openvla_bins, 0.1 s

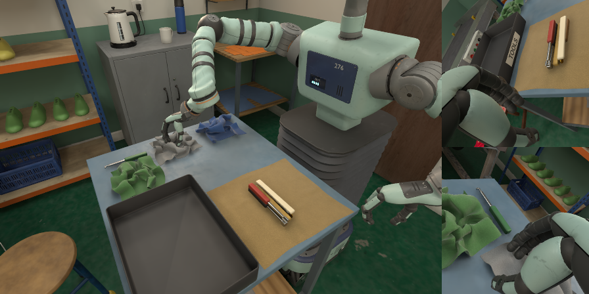R -160 -19 813, -13 91 40, -85 -31 43, 32, tips 12 17 105, 18 62 105, 4 62 105. L 322 142 490, 0 80 61, 97 14 -19, 31, tips 13 -18 104, 17 -61 106, 4 -61 106. Base. Camera 576, -1 -80 -60

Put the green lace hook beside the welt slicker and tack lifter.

115 127 133 128 139 136 103 128 128 128 128 128 128 128 128 128 128 128 128 128 128 128 97 128 128 128 128 128 128 128 128 128 128 128 128
